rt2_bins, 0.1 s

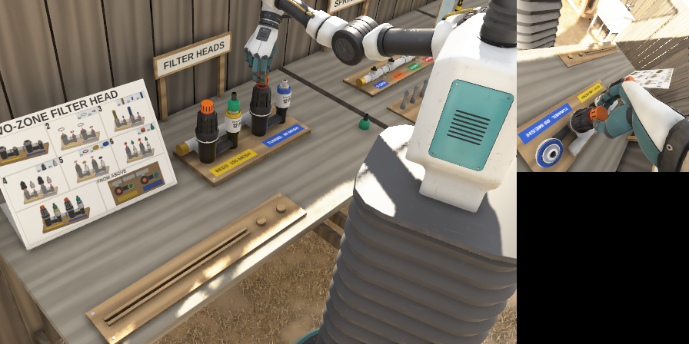R 552 -342 221, 0 0 -100, -7 100 0, 26, tips 15 26 124, 24 67 125, 6 68 125, -10 43 56, -22 41 51. Base. Camera 9 880 987, 30 -70 -65, -89 -45 6

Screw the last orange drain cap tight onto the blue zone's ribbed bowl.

0 128 128 127 128 128 128 225 128 128 128 128 128 128 128 128 128 128 128 128 128 128 128 128 128 128
